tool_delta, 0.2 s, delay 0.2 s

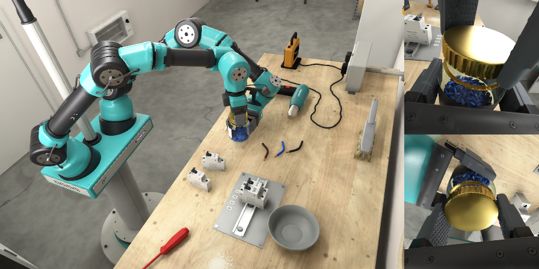R 37 691 833, 0 100 0, 13 0 -99, 66. L 38 747 835, -56 7 -83, -83 0 56, 77. Camera 1735, -9 68 73, 99 13 0

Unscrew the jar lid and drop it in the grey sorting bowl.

R504536467498503504490 L500500500500500500490
